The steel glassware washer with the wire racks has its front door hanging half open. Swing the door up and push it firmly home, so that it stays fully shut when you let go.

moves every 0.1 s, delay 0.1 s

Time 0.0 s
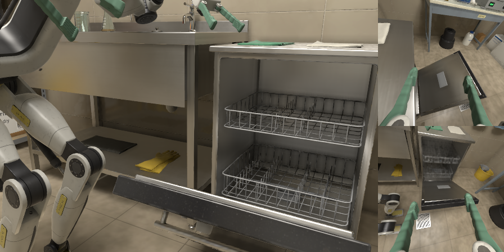C516 R454495411557565550580469449124e362469324 L533494535549560437424494436124e448474634

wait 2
R500501500 L500501500
Re497498501 Le498496500
Re495496502 Le496493501
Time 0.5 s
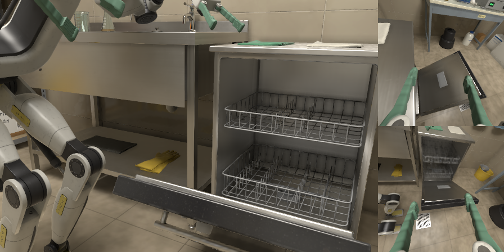C516 R454495411557565550580469449124e362469324 L533494535549560437424495436124e448474634

Re494495503 Le496492501
Re494496503 Le495492500
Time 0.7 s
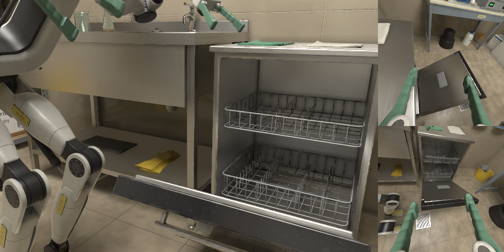C516 R454494411557565550580469449124e361468324 L533494535549560436424494436124e447472634

Re493494504 Le495490501
R500501500e492493504 L500501500e494489501
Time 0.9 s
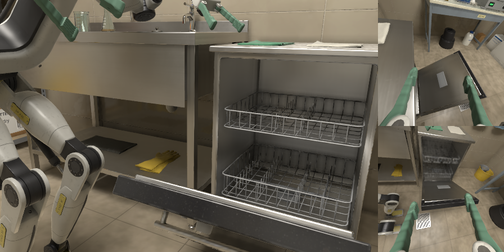C516 R454495411557565550580469449124e360467325 L533494535549560437424494436124e446471634

Re491493504 Le494488500
Re491492505 Le494488500
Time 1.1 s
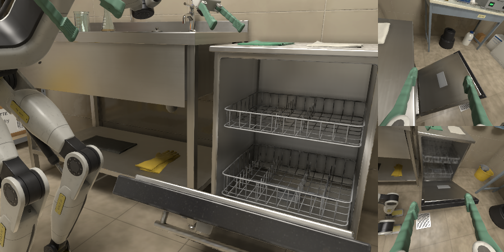C516 R454495411557565550580469449124e359466326 L533494535549560436424494436124e445468634

Re491491505 Le494487500
Re491490505 Le494487500
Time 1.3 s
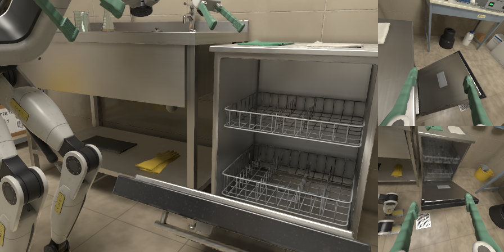C516 R454495411557565550580469449124e357464327 L533494535549560436424494436124e444466634

Re491490505 Le494486500
Re491490505 Le495486500
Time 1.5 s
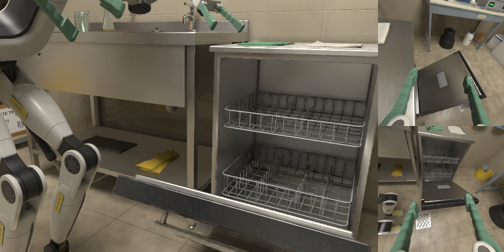C516 R454495411557565550580469449124e355462328 L533495535549560437424494436124e442463634

Re492490505 Le495487499
Re492489505 Le495488499
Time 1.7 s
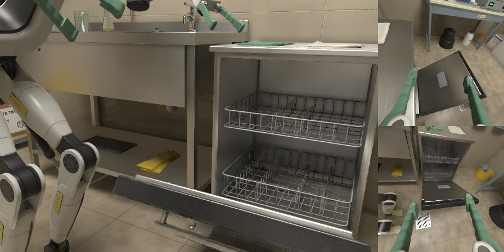C516 R454495411557565550580469449124e353460329 L533495535549560437424494436124e441460634

Re492489505 Le495488499
Re493489505 Le496488499
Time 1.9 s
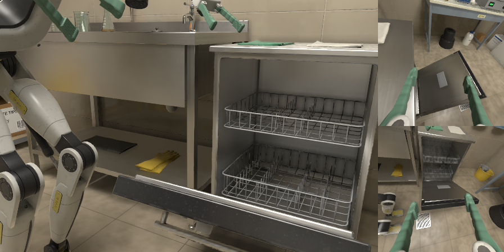C516 R454495411557565550580469449124e352457330 L533495535549560436424494436124e440457634

Re493489505 Le496489498
R500500500e494489505 Le496489498
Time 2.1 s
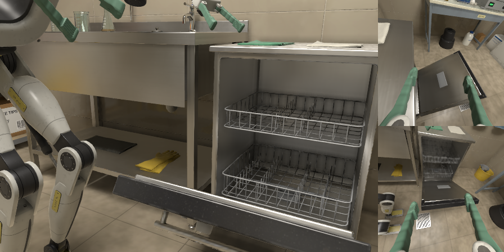C516 R454495411557565550580469449124e350455331 L533495535549560436424494436124e439455634

Re494490505 L500499500e497490498
Re495492504 Le497492498
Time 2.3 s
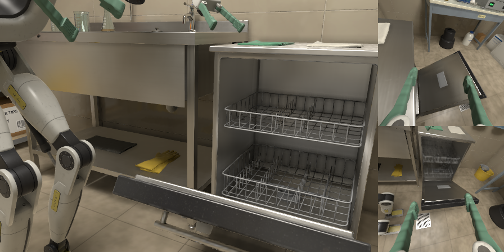C516 R454495411557565550580469449124e349453332 L533495535549560436424495436124e438452633

R500499500e496493503 Le498494499
Re497494502 Le499495499
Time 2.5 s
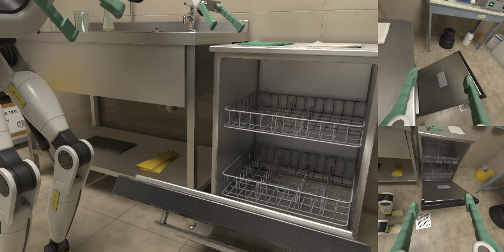C516 R454495411557565550580469449124e348451333 L533495535549560437424494436124e438450633

L500499500
R500499500e499497501 Le499497500
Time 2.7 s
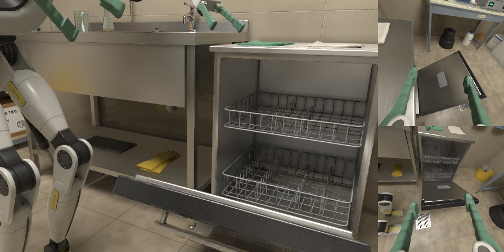C516 R454495411557565550580469449124e347450334 L533495535549560437424494436124e437449632

hold
hold
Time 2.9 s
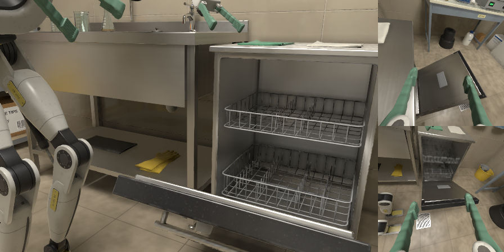C516 R454495411557565550580470449124e347449334 L533495535549560437424494436124e437449632

hold
hold
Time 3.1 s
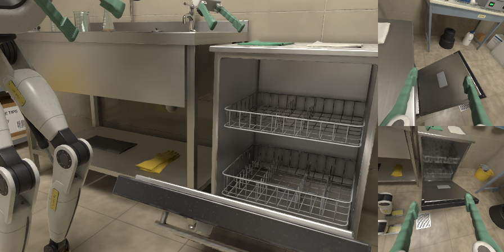C516 R454495411557565550580469449124e347449334 L533495535549560437424494436124e437449632

hold
R502514500500501501460
R504531500501503502460
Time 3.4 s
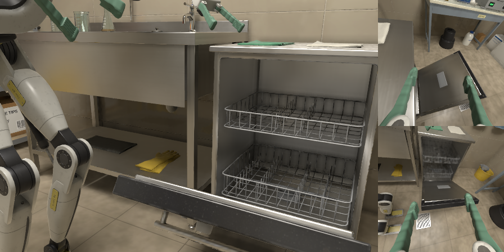C516 R454495411557565550580469449124e347449334 L533495535549560437424494436124e437449632

R506544500502504504460
R506549500501504504460
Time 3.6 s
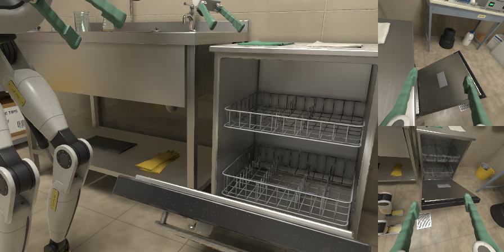C516 R455501411557566549580471447114e347452335 L533495535549560437424494436124e437449632

R506553501501505504460
R505555501501505504460
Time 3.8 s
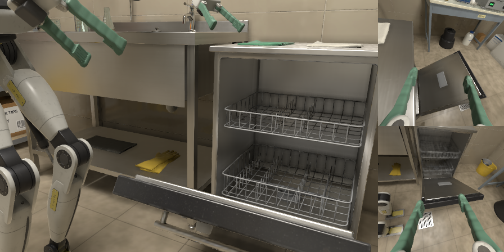C516 R457511411556567549579474445087e347457338 L533494535549560437424494436124e437449632

R504556501501505505460
R504556501501505505460
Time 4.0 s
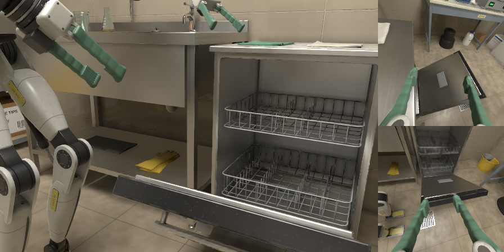C516 R458523412555568548578477442058e348462342 L533494535549560437424494436124e437449632

R503556502501505504460
R502555502501505504471
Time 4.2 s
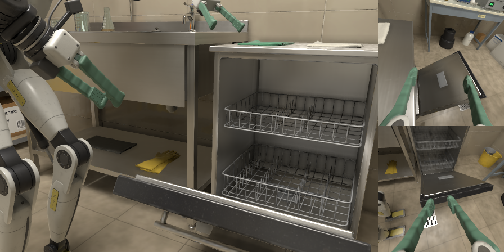C516 R459535412554570547577481439029e349467345 L533494535549560437424494436124e437448632

R501555502501506504500
R500556503501506504500
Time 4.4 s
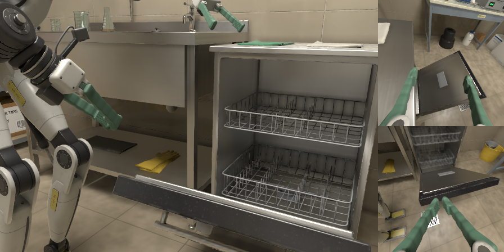C516 R459547412554571546575484436000e350472350 L533494535549560437424494436124e437448632

R499556504501505505500
R497555504501505505500
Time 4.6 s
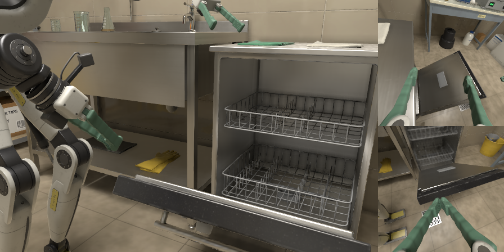C516 R459559413553572544573487433000e351477354 L533494535549560437424494436124e437448632

R497555504501505504500
R496556505501505504500 L500500498500500500460
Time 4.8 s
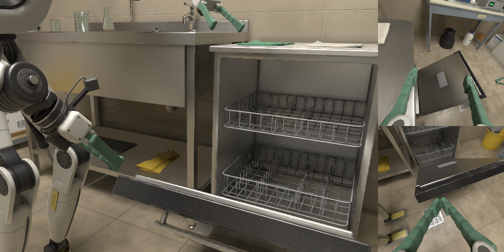C516 R459571414552574544571491431000e354481359 L533494535549560437424494436124e437448632

R497555507501505504500 L501503487502500499460
R498553508501505505500e523513526 L502507475504500499460
